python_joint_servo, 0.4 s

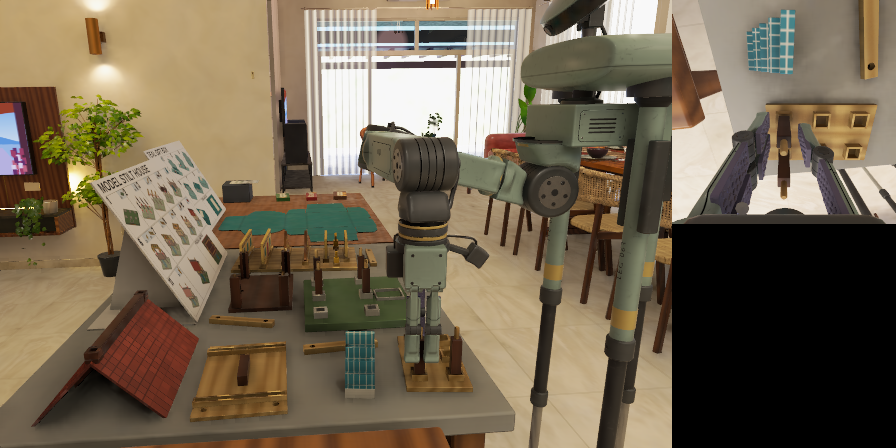R joints 0 105 -88 93 -75 91 -80, 587 395 62, 0 0 -100, -11 -99 0, 31. Torso joints 582. Base. Camera 742 996 384, -7 -97 -24, -100 7 -2
arm.servo_j([0.004, 1.824, -1.535, 1.628, -1.315, 1.590, -1.396])
arm.gripper.move(0.031)
torso.move(0.582)
base.move(0.000, 0.000, 0.000)

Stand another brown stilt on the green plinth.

arm.servo_j([0.004, 1.825, -1.535, 1.629, -1.314, 1.590, -1.391])
arm.gripper.move(0.007)
